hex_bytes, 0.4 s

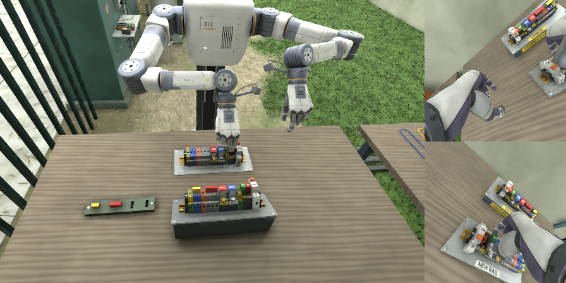R 94 606 562, 0 100 0, 11 0 -99, 9, tips 15 31 124, 16 66 125, 7 45 62, -10 43 56, -22 42 51. L 294 540 615, 0 100 0, -10 0 99, 26, tips 15 -18 124, 15 -75 125, 7 -43 74, -10 -40 66, -21 -40 59. Base. Camera 693, 4 72 69, 100 -5 0

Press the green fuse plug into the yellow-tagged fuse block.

8367EC83C7A6784802FFF800800800800800800800800800800800800800800800800800800800800800BA0800800800800800800800800800800800800800800800800800800
